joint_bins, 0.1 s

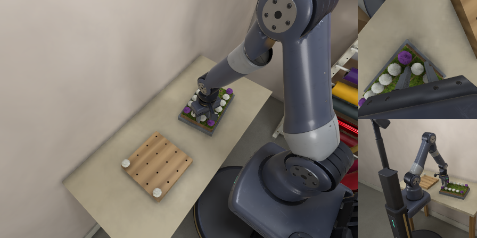R joints 11 43 108 1 29 11, 422 -66 69, 1 0 -100, 38 93 1, 38. Torso joints 540. Base. Camera 228 332 770, 33 -40 -86, -78 -63 -1

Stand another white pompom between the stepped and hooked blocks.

128 126 128 128 130 128 87 128 128 128 128
